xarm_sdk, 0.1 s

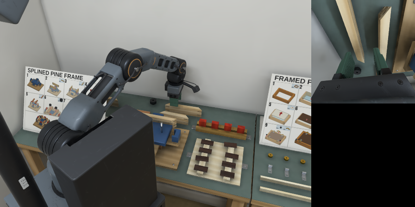R 99 -589 86, 0 1 -100, -39 92 1, 45. Base. Camera -544 239 882, 54 -58 -61, -75 -66 -4
arm.set_servo_cartesian([98.8, -588.6, 85.7, 179.7, 0.1, -157.0])
arm.set_gripper_position(411)
base.move(0.0, 0.0, 0.0)

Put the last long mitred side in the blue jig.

arm.set_servo_cartesian([98.1, -603.4, 70.7, 180.0, 0.0, -156.9])
base.move(-0.1, 0.0, 0.0)
